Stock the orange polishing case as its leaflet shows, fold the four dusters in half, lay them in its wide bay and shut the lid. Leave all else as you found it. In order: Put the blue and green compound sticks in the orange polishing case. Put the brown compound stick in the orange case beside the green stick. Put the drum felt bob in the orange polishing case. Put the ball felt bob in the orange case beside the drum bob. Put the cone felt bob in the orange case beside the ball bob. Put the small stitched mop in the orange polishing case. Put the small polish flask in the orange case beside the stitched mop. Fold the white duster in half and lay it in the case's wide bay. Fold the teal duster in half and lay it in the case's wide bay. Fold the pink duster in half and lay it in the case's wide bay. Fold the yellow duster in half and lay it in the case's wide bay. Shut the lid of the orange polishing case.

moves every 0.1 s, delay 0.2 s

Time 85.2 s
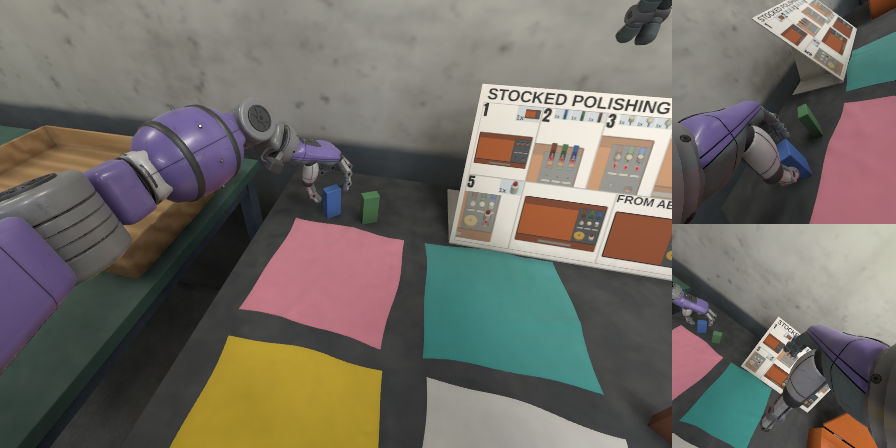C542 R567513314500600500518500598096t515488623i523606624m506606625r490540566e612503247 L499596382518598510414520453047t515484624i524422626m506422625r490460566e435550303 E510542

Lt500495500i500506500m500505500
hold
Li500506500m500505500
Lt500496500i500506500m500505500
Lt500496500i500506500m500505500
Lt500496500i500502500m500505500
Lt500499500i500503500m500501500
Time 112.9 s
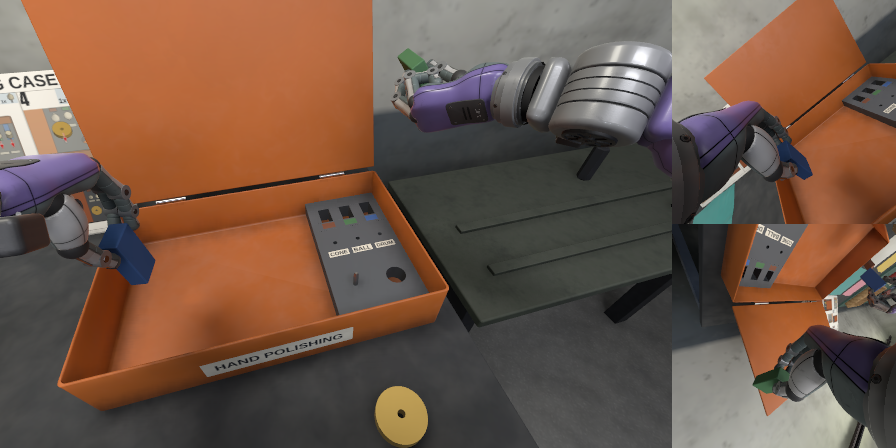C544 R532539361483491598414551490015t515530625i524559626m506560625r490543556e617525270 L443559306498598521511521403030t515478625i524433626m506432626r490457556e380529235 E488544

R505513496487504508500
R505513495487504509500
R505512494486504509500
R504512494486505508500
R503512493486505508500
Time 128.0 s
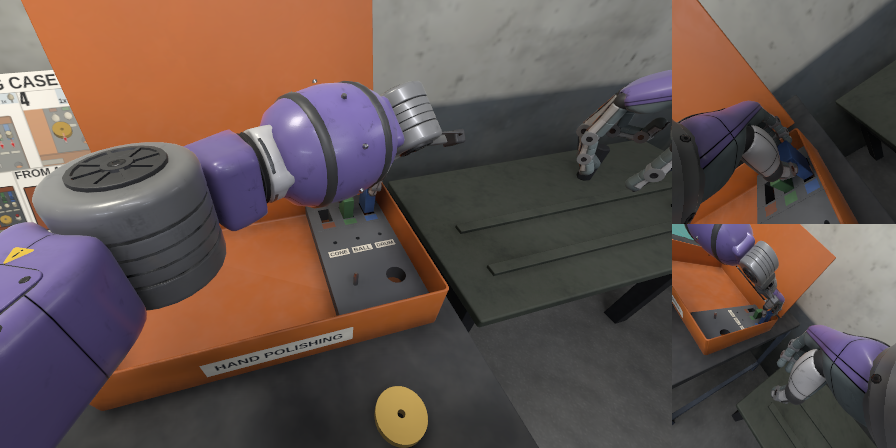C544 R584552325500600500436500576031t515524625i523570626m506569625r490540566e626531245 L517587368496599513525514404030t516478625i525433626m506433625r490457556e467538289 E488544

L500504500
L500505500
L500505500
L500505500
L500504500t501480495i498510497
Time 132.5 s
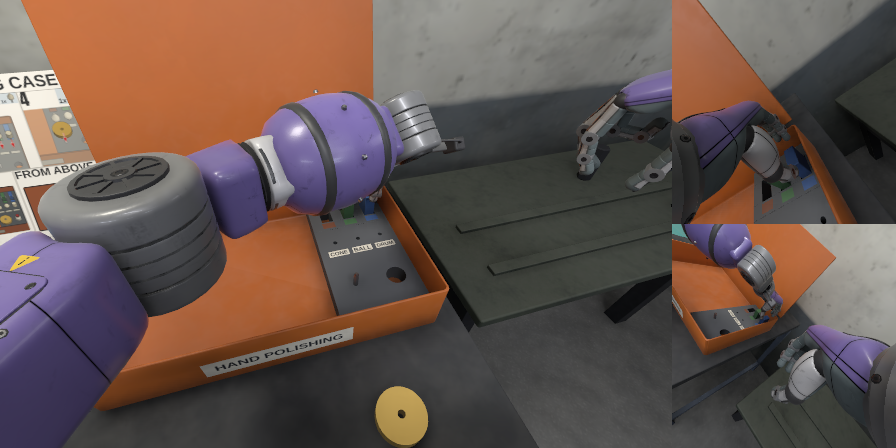C544 R584552325500600500436500576031t515524625i523570626m506569625r490540566e626531245 L517586367496599513525514404045t515481625i524425626m507417626r490460566e467538289 E488544

L500494499
L501499500
hold
hold
L492494495501500500500t500505500i500495500m500495500
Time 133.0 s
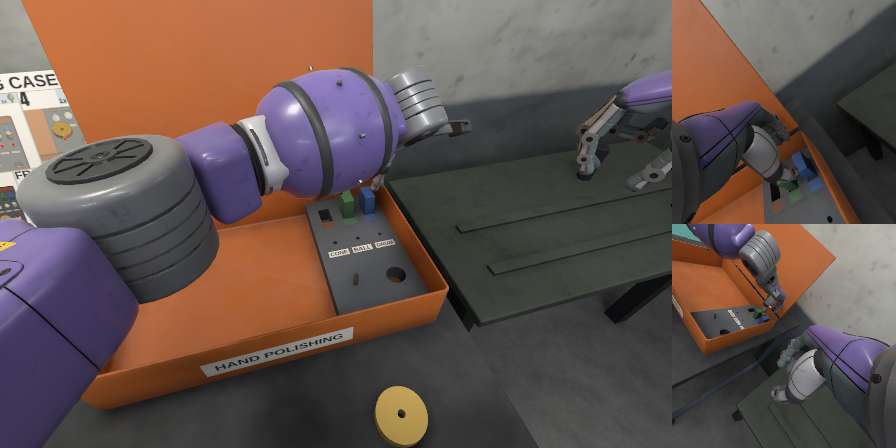C544 R584552325500600500436500576031t515524625i523570626m506569625r490540566e626531245 L517582367496599513525514404040t515481625i524425626m507425625r490460566e466536289 E488544

L483488489t500506500m500494500
L476484486502500500500e463491502
L472482483503500501500e459490500
L470481481502500501500e459490498
L468481480502499500500e460491496
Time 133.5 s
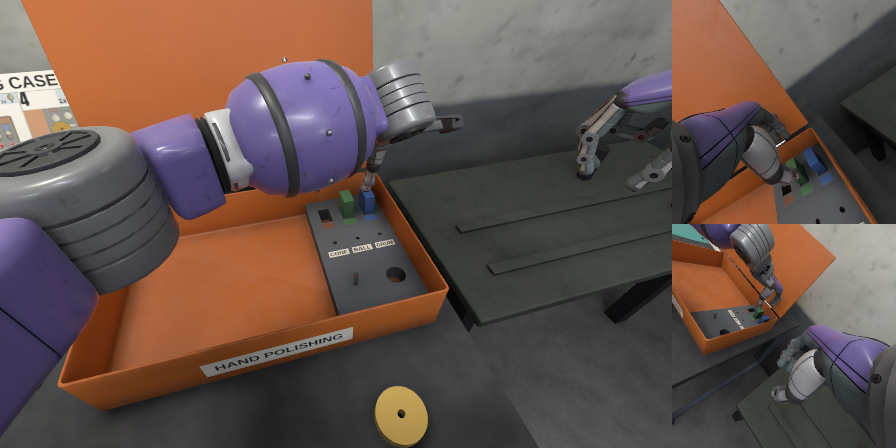C544 R584552325500600500436500576031t515524625i523570626m506569625r490540566e626531245 L510576362496599516525517405051t515486625i524421626m507420625r490460566e451534290 E488544

L466482480502498500500e460492493
L465486481501497500500e463494491
L464492482500495501500e467497490
L462496482500494501500e468499489
L461499482500493500500e467500487
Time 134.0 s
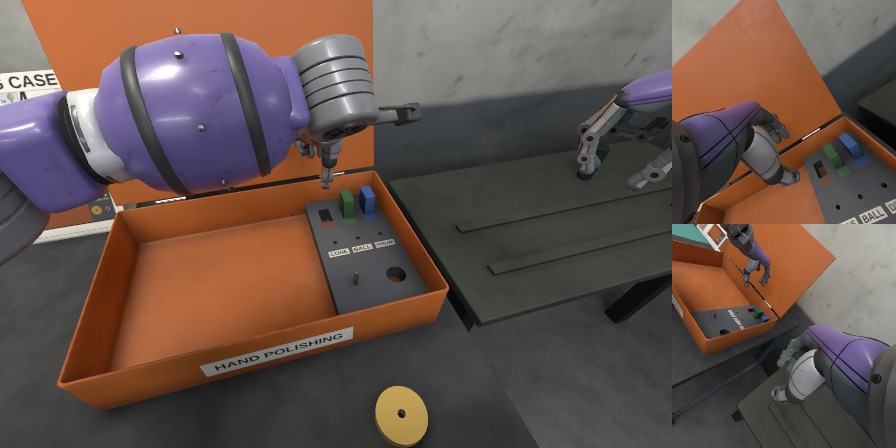C544 R584552325500600500436500576031t515524625i523570626m506569625r490540566e626531245 L492567352495598521528521406052t515487625i524420626m507420625r490460566e430530286 E488544

L460500482500492500500e469500486
L461500482500492501500e471500485
L461500482499492501500e472501484
L461500483499493501500e472501482
L460500483500493501500e472500480
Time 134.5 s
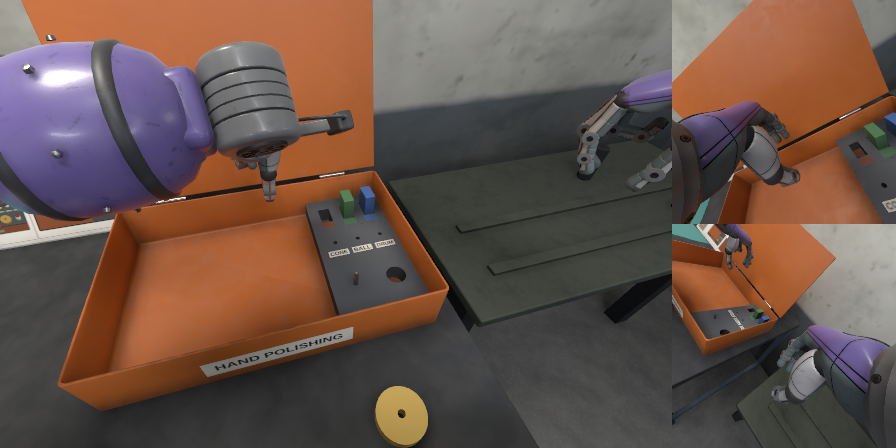C544 R584551325500600500436500576031t515524625i523570626m506569625r490540566e626531245 L470566342491597521540522411052t515487625i524420626m507420625r490460566e413530278 E488544

L461500482500493500500e474500479
L461501482500492500500e474500477
L461500482500492500500
L460500482500493501500
L460501482500493501500
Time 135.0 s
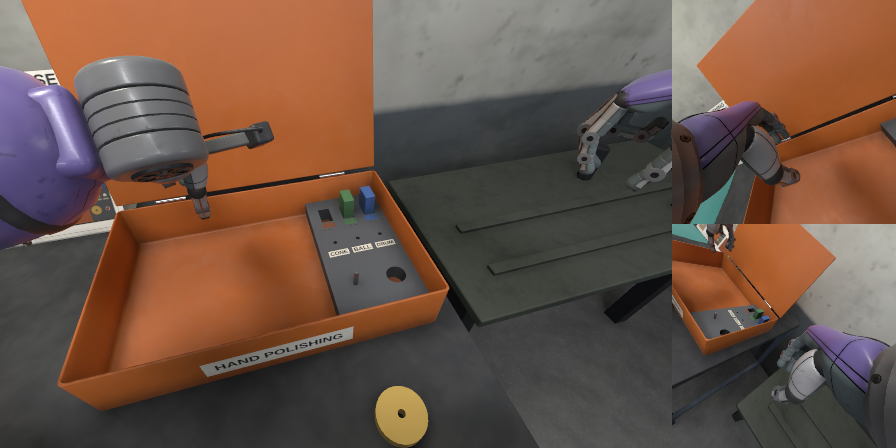C544 R584552325500600500436500576031t515524625i523570626m506569625r490540566e626531245 L449567332488597520552523418052t515487625i524420626m507420625r490460566e398531266 E488544

L461501482500493501500
L462500482500493500500e481497471
L461500482500492500500e481496469
L462500482500493500500e484499469
L462502481500493501500e485500468
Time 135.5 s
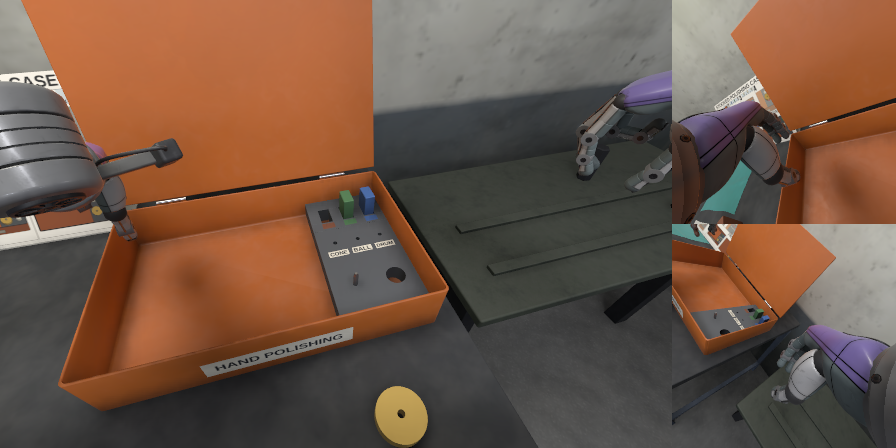C544 R584552325500600500436500576031t515524625i523570626m506569625r490540566e626531245 L427567322485597519562524425052t515487625i524420626m507420625r490460566e386531250 E488544

L463504479500492501500
L465505477500491501500
L467507475501491501500
L467509474501491501500
L468510474500491501500
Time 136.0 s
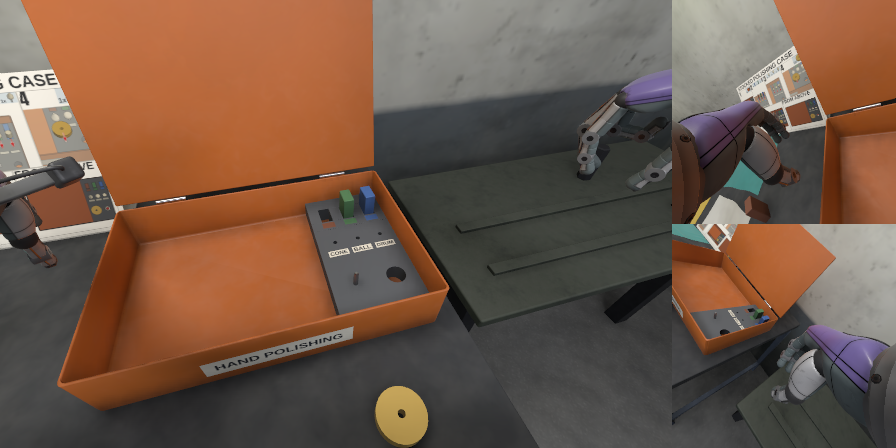C544 R584551325500600500436500576031t515524625i523570626m506569625r490540566e626531245 L406568311481597517572525436052t515487625i524420626m507420625r490460566e379531231 E488544

L468510474500491501500
L469509474501492501500
L468509474501492501500
L469509475500491502500
L471509476500491502500
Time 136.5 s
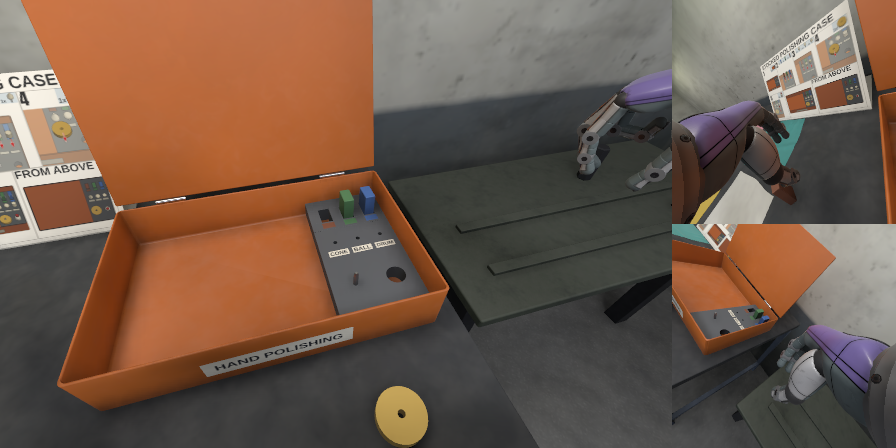C544 R584551325500600500436500576031t515524625i523570626m506569625r490540566e626531245 L388573296477596515581527449052t515487625i524420626m507420625r490460566e377531212 E488544

L475507480501493501500
L480506484500495500500
L488503490500497500500
hold
hold
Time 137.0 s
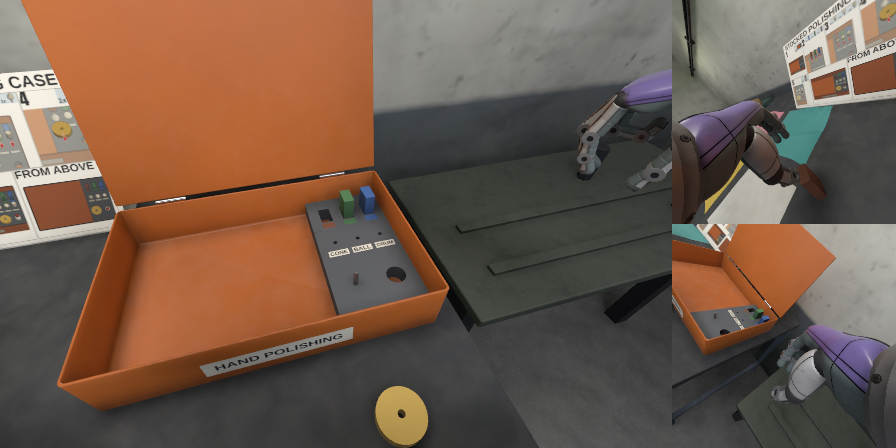C544 R584551325500600500436500576031t515524625i523570626m506569625r490540566e626531245 L375577286474596512587529460052t515487625i524420626m507420625r490460566e377530200 E488544

hold
L501507501t500498500i500501500m499502500
L501515501
L501520500m500502500
L501522500
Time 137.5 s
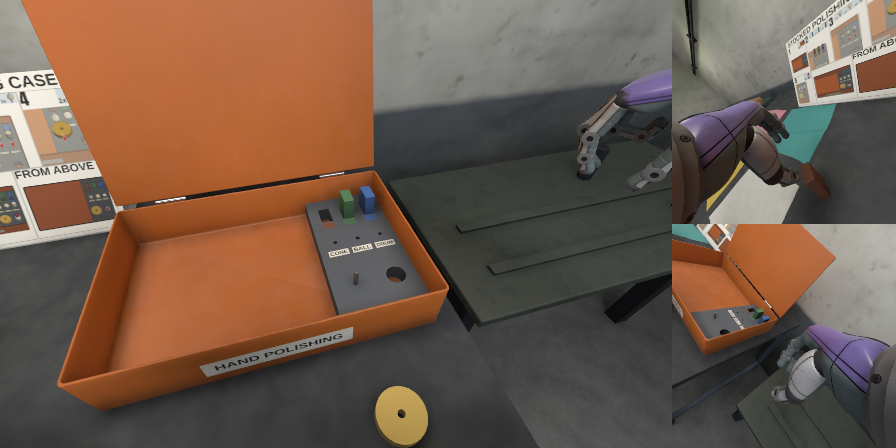C544 R584551325500600500436500576031t515524625i523570626m506569625r490540566e626531245 L375580285474596512587529460050t515486625i524421626m506420625r490460566e377530201 E488544

L501523501
L501524501
L501521501
L501517500
L501509500500500501500
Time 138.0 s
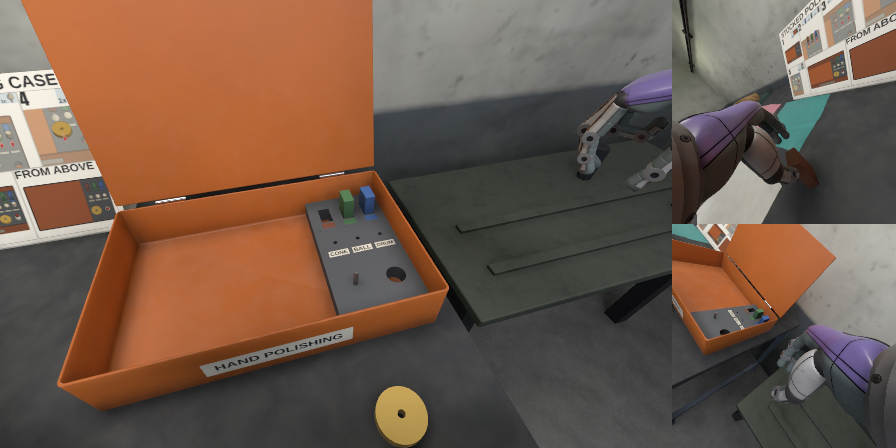C544 R584551325500600500436500576031t515524625i523570626m506569625r490540566e626531245 L375592286474596512587529460048t515485625i524421626m507422625r490460566e377533204 E488544

L500502500
hold
hold
Lt500497500i500504500m500503500
Lt500495500i500506500m500505500
Lt500495500i500506500m500505500
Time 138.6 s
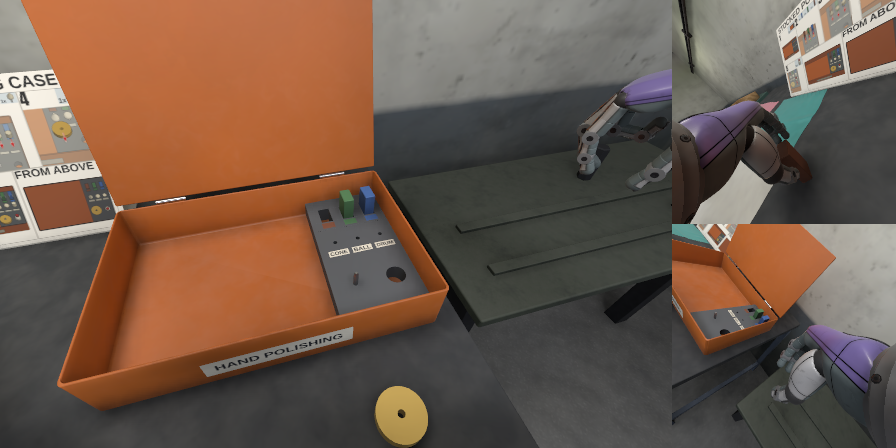C544 R584551325500600500436500576031t515524625i523570626m506569625r490540566e626531245 L375595286473595512587530460048t515485625i524421626m507422625r490460566e377534205 E488544

Lt500495500i500507500m500505500
Lt500495500i500507500m500505500
Lt500495500i500507500m500505500
Lt500499499i500501499m500502500
Lt500492498i499505498m500502499
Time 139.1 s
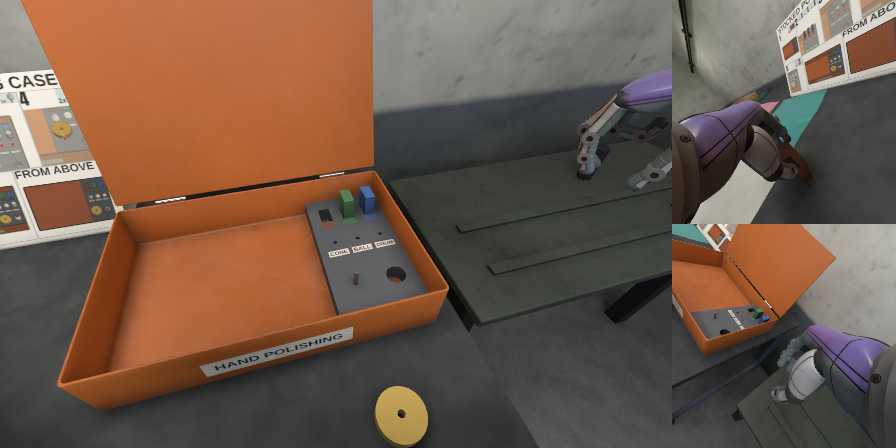C544 R584551325500600500436500576031t515524625i523570626m506569625r490540566e626531245 L375595286473595512587530460034t515479625i524430626m506429625r490460566e377534205 E488544

Lt501485497i499508498m500505498r500500497
Lt501480495i499510498m499507497
Lr500500497
L500500500i498510498m499508498r500500497
Lt502483496
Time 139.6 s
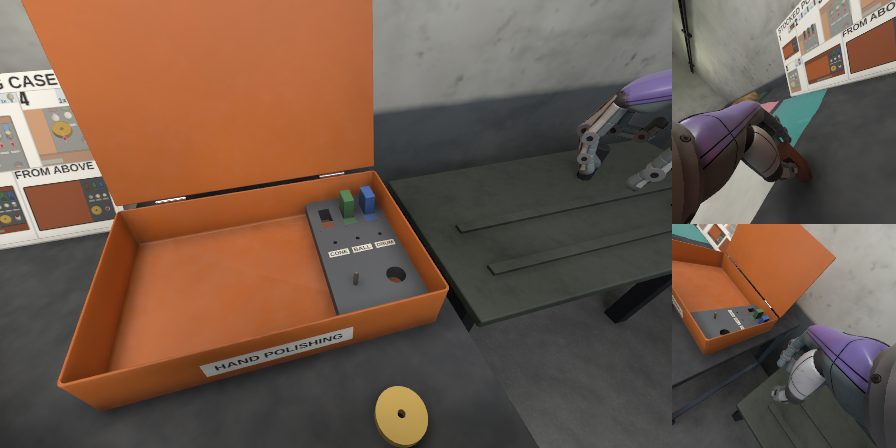C544 R584551325500600500436500576031t515524625i523570626m506569625r490540566e626531245 L375595286473595512587530460031t515477624i524432626m506431625r490460563e377534205 E488544

Lr500500497
Lt501488498i499507498m501506498r500499497
L500498500
L500489500r500499498
L500477500m500504499r500499498
